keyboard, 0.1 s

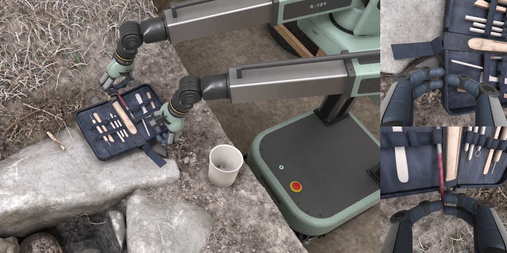R -175 960 814, -27 96 -1, -78 -23 -58, 0, tips 0 -10 129, 12 7 131, -12 7 130. L -19 983 655, -32 95 2, -54 -20 82, 1, tips 0 11 129, 12 -7 131, -12 -7 131. Camera 986, 6 81 58, 100 -8 0

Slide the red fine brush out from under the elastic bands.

R> a7 r3 w10 j2 L> x1
